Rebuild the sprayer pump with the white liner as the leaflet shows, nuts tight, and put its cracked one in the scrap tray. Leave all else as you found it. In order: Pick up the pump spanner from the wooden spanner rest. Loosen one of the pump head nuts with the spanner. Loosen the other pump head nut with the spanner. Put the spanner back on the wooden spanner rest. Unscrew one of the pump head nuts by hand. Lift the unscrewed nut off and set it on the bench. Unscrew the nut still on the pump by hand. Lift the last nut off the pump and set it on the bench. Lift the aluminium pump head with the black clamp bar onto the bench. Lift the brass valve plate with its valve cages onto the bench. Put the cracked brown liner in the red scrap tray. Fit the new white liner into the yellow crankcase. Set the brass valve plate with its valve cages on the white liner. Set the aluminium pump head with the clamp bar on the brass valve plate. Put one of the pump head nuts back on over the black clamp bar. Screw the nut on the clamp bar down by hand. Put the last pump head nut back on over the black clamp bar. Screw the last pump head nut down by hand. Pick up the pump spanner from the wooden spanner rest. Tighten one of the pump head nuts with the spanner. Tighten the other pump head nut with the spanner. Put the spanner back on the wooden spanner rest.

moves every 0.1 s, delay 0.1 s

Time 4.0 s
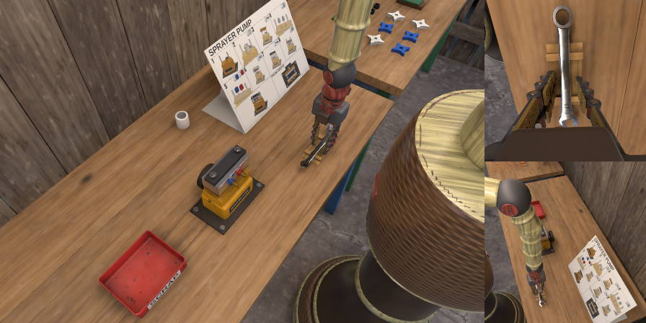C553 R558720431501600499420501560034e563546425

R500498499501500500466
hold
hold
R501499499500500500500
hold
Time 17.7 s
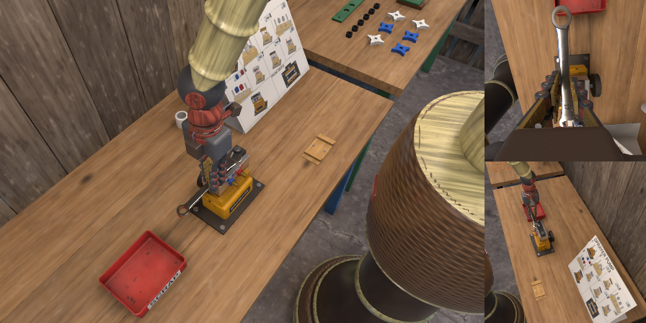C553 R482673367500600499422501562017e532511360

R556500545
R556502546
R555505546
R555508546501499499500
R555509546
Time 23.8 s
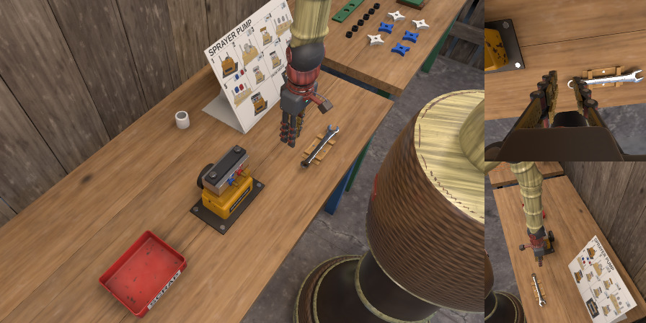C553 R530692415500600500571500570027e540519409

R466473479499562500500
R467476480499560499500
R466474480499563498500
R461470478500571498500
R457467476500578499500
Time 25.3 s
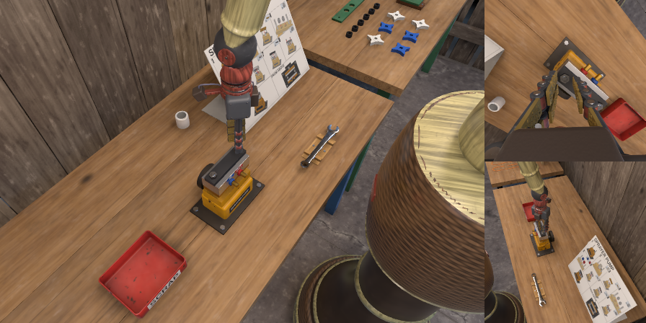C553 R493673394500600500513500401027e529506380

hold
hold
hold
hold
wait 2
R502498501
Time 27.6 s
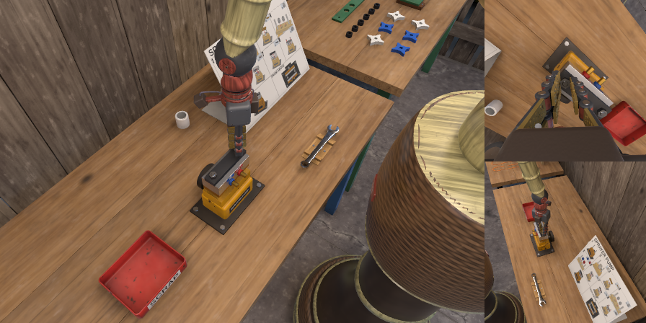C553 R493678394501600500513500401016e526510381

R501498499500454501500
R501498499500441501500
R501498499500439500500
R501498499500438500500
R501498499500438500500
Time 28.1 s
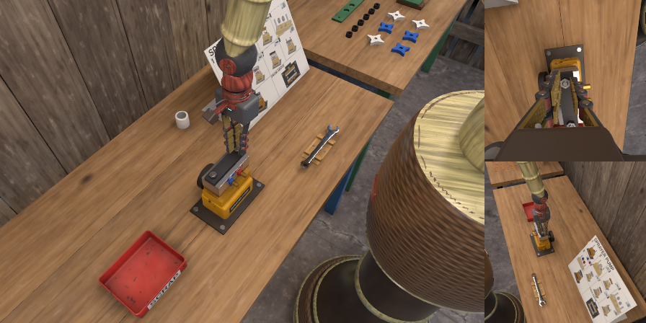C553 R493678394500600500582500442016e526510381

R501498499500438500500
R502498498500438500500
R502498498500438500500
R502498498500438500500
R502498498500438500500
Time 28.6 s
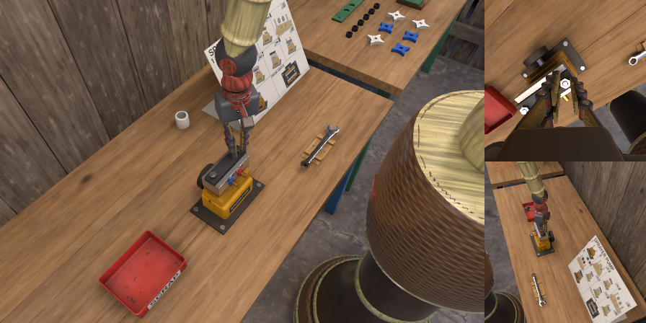C553 R493678394500600500590500543016e527510381

R502498499500438500500
R502498499500438499500
R503498499500438499500
R503498499500438499500
R503498499500438500500
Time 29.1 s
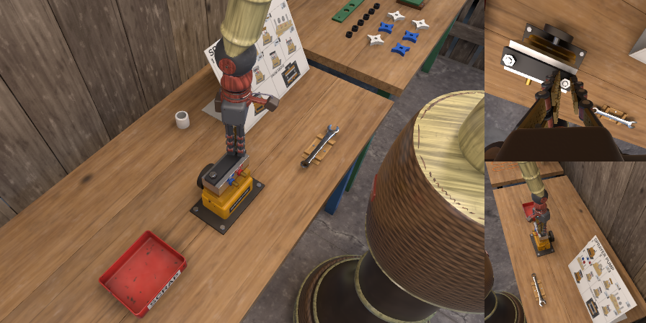C553 R493678394500600500496500600016e527510381

R503498499500438500500
R503498499500438500500
R503498499500438499500
R503498500500438499500
R502498500500438500500
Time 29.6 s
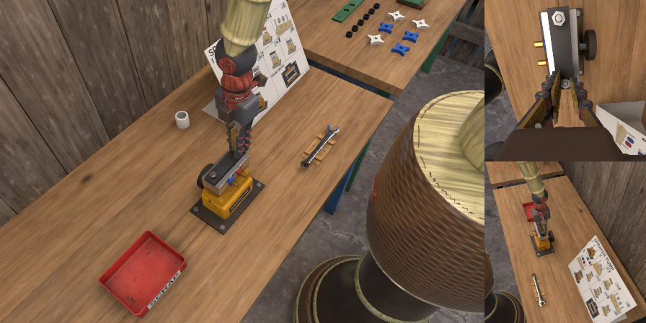C553 R493678394500600500416500555016e527510381

R502498500500438500500
R502498500500438500500
R502498500500438500500
R502498500500439500500
R502498500500442500510
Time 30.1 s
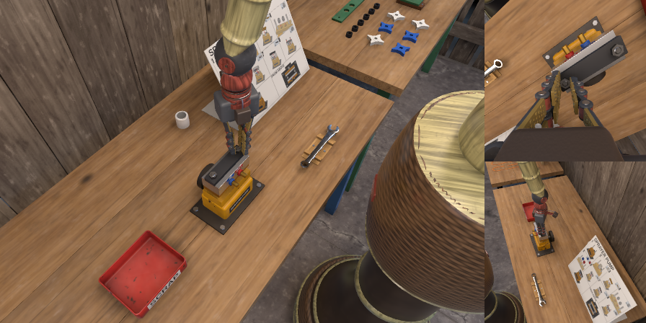C553 R493678394501600499412500453016e527510381

R502498500500461501509
R502498500500482501500
hold
hold
R500499500
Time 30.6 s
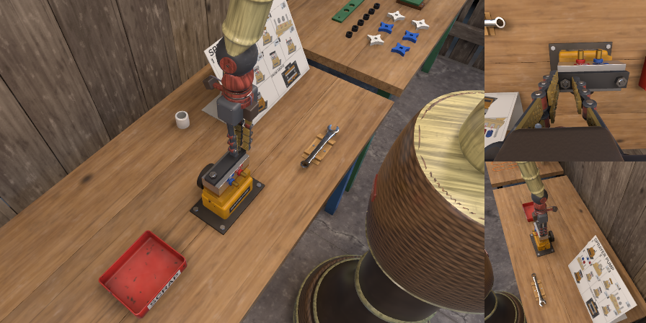C553 R494678394500600499442500419025e527510381

hold
hold
hold
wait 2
R502498500500524500500
R501498500500548500500
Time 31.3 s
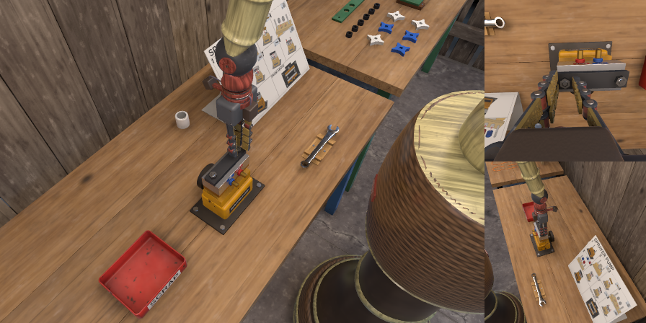C553 R493678394500600499442500419025e527510381

R501498500500562500500
R501498500500563500500
R501498500500563500500
R501499500500563500500
R501499500500563500500
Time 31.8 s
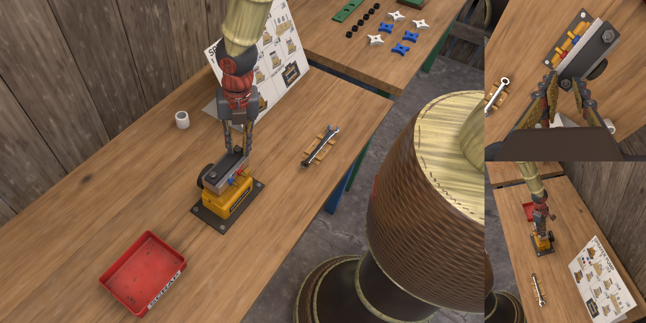C553 R493678394500600500400500501025e527510380

R501499500500563500500
R501498501500562500500
R501498500499562500500
R501498500499563500500
R502499500500563500500
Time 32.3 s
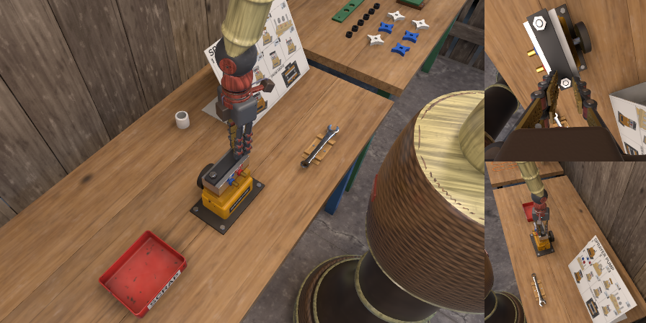C553 R493678394500600500454500589025e528510380

R502499500500563500500
R501498500500563500500
R500498500500563500500
R501498500500563500500
R501499500499563500500
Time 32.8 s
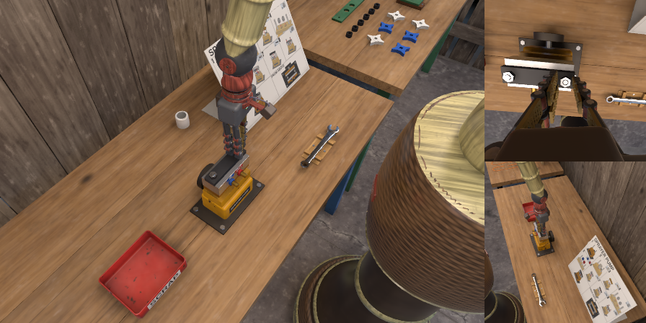C553 R493678394500600500557500582025e528510380

R501498501499563500500
R501498501500563500500
R502498500500563500500
R502499499500562500500
R502499500500562500500
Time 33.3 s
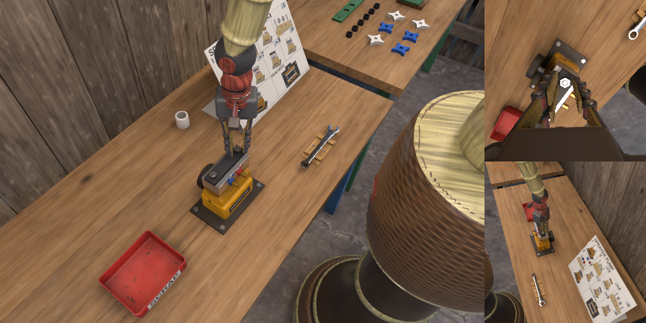C553 R493678394500600499597500477025e528510380

R501499500500563500500
R501499500500559500487
R501498500500540500500
R501498500500518500500
hold
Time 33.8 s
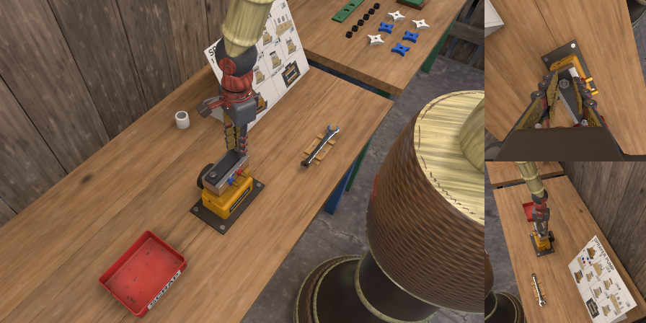C553 R493678394500600499546499411025e528511380

hold
hold
R501498499500496500500
R501498499500476500500
R501498499500453500494
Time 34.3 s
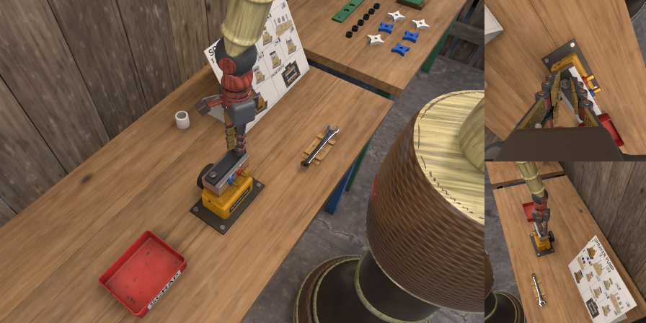C553 R493678394500600500543500410016e528511380

R501498499500440500500
R501498499500437500500
R502498499500436500500
R502498499500436500500
R502498499500436500500
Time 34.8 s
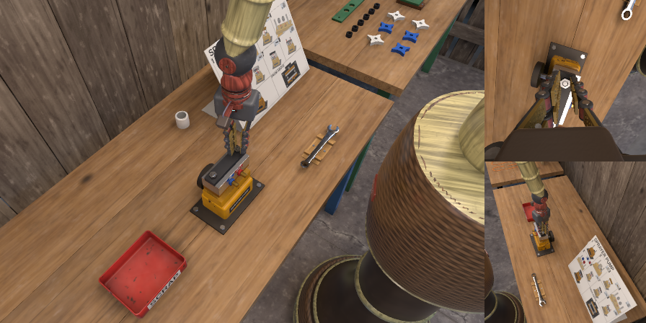C553 R493678394500600500598500481016e528511380

R502498498500436500500
R502498498500436500500
R502498498500436500500
R502498499499436499500
R503498499500437499500
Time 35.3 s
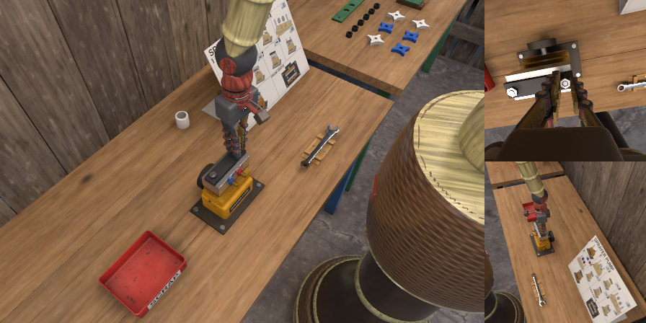C553 R493678394500600500562500578016e529511380

R503498499500437500500
R503498499500436500500
R503498499500436500500
R503498499500436500500
R503498499500436499500
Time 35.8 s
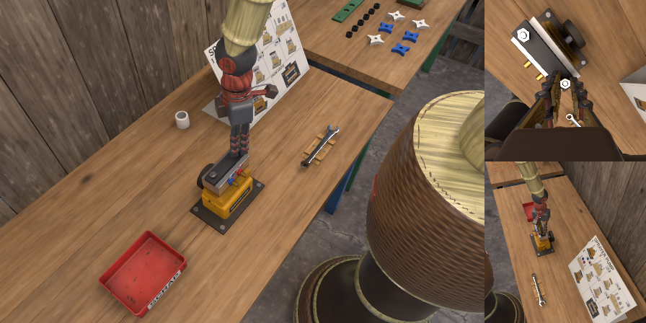C553 R493678394500600500460500592016e529511380

R503498499501436499500
R503498500500436500500
R502498500500436500500
R502498500500437500500
R502498500500437500500
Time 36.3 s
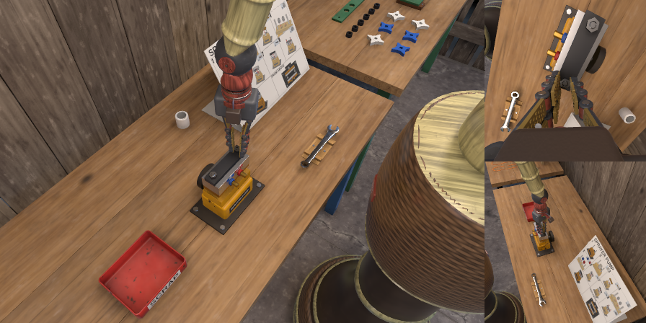C553 R493678394500600499400500507016e529511380

R502498500500437500500
R502498500500441500510
R502498500500460500509
R502498500500482500500
hold
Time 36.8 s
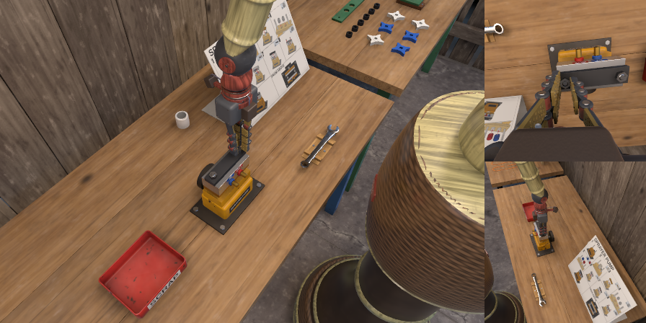C553 R493678394501600500438500421016e530511380

hold
hold
hold
hold
hold
R501498500500524500500
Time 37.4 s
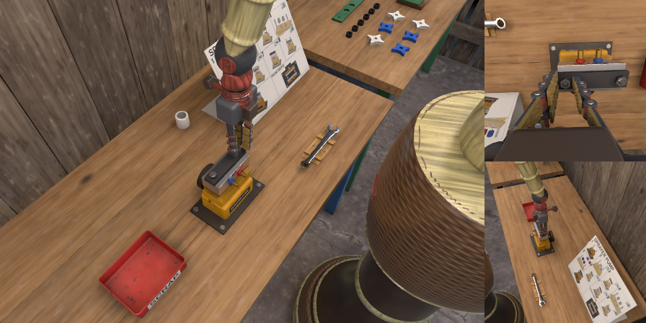C553 R493678394501600500441500419025e530511380

R500498499500548500500
R500498500500562500500
R501499500500563500500
R502499500500563500500
R502499500500563500500
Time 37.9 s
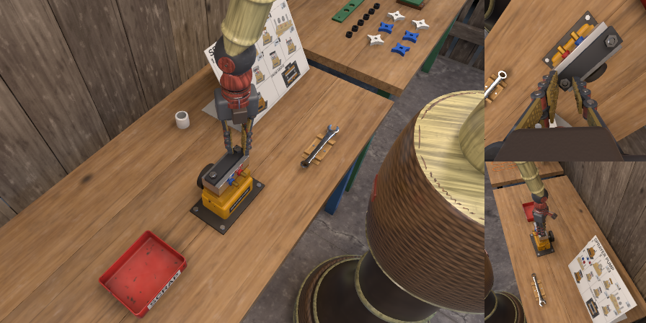C553 R493678394501600499400500491025e530511379

R501498500500563500500
R501498500500563500500
R501498500500563500500
R501499500500563500500
R501499500500563500500
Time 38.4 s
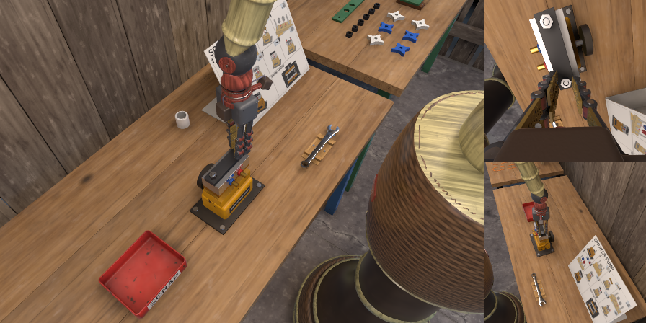C553 R493678394500600500445500584025e530511379

R501499500500563500500
R501498500500563500500
R501498500500563500500
R501498500500563500500
R501499500500563500500
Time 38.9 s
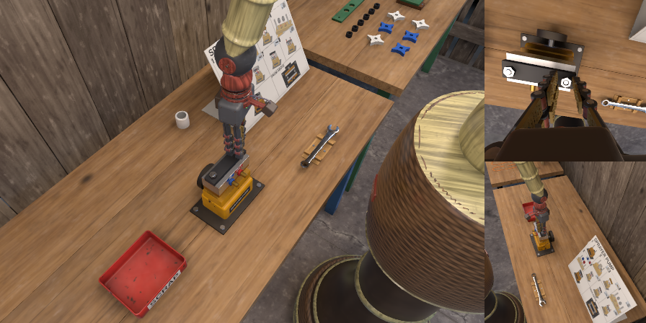C553 R493678394500600500549500587025e530511379

R501499500500563500500
R502498500499563500500
R502498500500564500500
R501498501500564500500
R501499500500563500500
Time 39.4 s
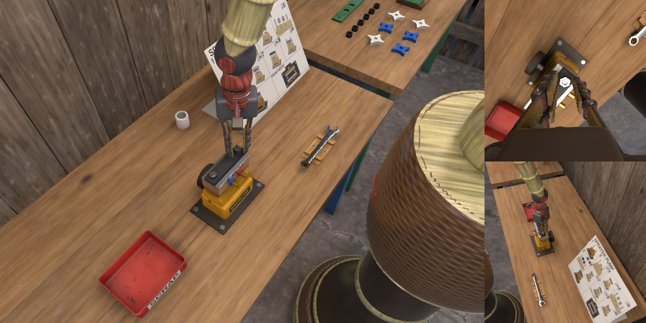C553 R493678394501600500600499497025e530511379

R501498500500563501500
R501498500500563500500
R501498500500559500487
R502499500500540500500
R501499500500518500500
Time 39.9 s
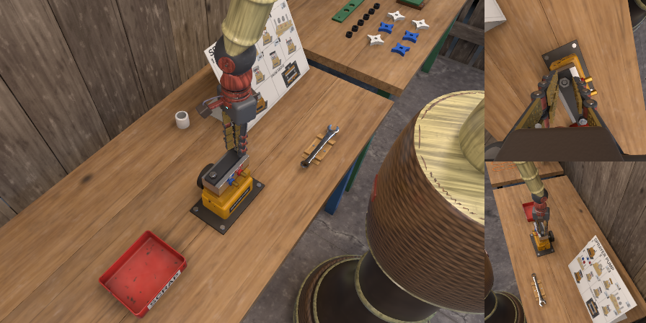C553 R493678394500600500543499410025e531511379

hold
hold
hold
R502498499500496500500
R502498499500476500500
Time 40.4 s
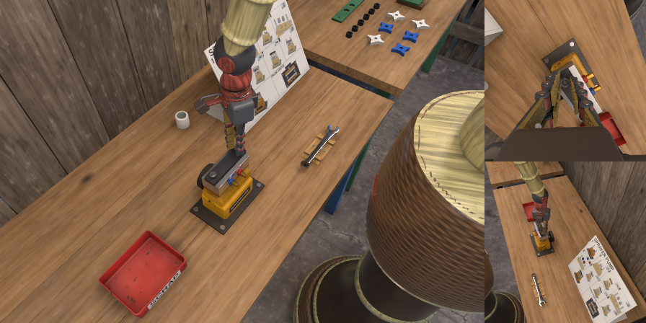C553 R493678394500600500542499409017e531511379

R502498499500453500493
R502498499500440500504
R502498499500437500500
R502498499500436500500
R502498500500436500500
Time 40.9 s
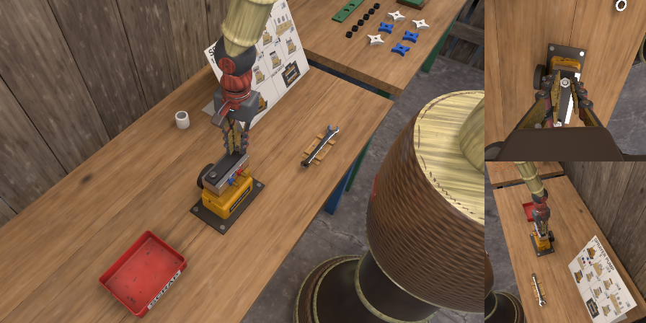C553 R493678394500600500595500469016e531511379

R502498500500436500500
R501498500500436500500
R501498500500437500500
R501498500500437500500
R501498499500437500500
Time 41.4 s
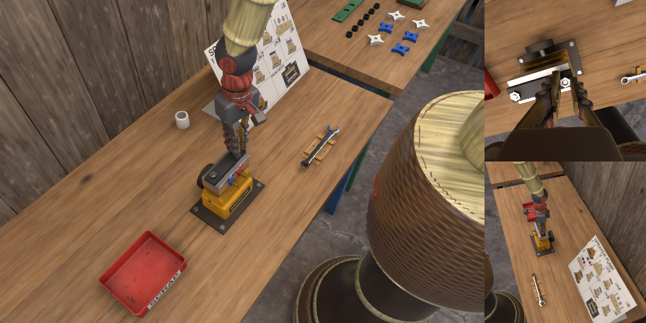C553 R493678394500600500571500570016e531511379

R501498499500437500500
R501498499500437500500
R501498499500437500500
R501498499500436500500
R501498499500436500500
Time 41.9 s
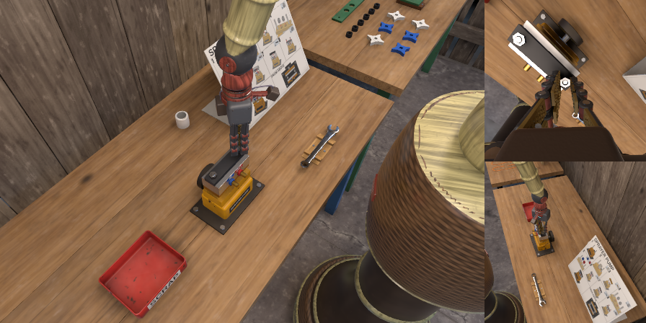C553 R493677394500600500471500596016e532512379

R501498499500437500500
R501498498500437500500
R501498498500437500500
R501498498500437500500
R501498498500437500500
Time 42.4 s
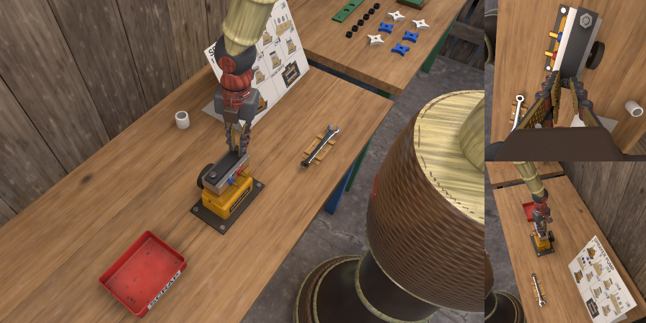C553 R493677394501600500402501518016e532512379

R501498498500437500500
R502498498500436500500
R502498498499440500510
R502498498499460500509
R502498498500482500500
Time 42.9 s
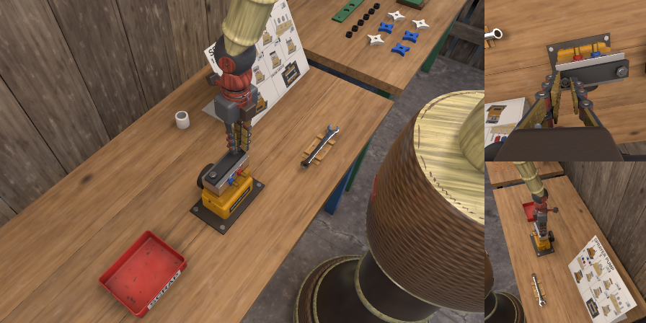C553 R493677394500600500436500423016e532512378

Re489500505
Re489499506
hold
hold
R501499501
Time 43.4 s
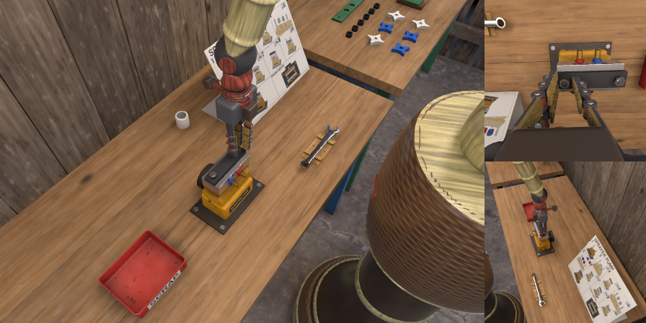C553 R493677394500600500442500419025e532512378

hold
hold
hold
R501498500500524500500
R501499500500549500500
R501499500500563500500
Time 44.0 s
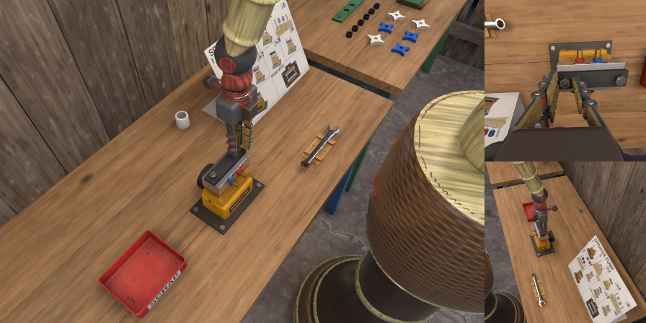C553 R493677394501600500434500425025e532512378

R502499500500563500500
R502498500500564500500
R502498500500564500500
R501498500500564500500
R501499500500564500500
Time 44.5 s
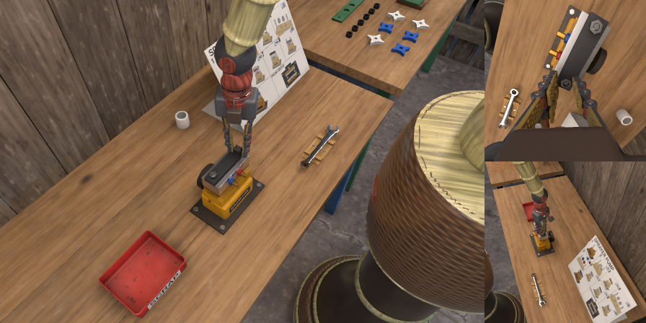C553 R493677394501600500403501524025e532512378

R501499501500564500500
R501499501500564500500
R501498500500563500500
R501498500500563500500
R501498500500564500500
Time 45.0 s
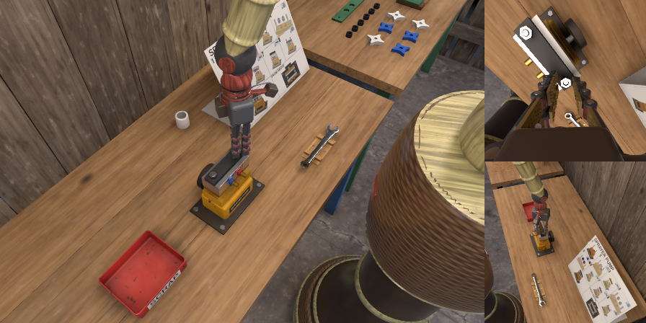C553 R493677394501600500478500597025e532512378

R501498500500564500500
R501499500500564500500
R501499500500564500500
R502499500500564500500
R502498500500564500500
